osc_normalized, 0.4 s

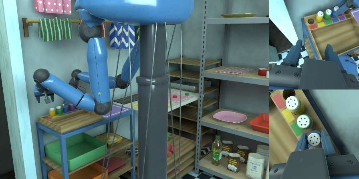R 559 89 808, 16 39 -91, 92 -38 0, 35. L 388 309 936, 61 -36 -71, -50 -86 0, 60. Base. Camera -889 970 1323, 66 -71 -24, -74 -68 -1

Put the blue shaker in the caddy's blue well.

[0.002, 0.003, -0.041, 0.000, 0.000, 0.000, 0.47, 0.000, 0.000, 0.000, 0.000, 0.000, 0.000, -0.28, 0.000, 0.000, 0.000]
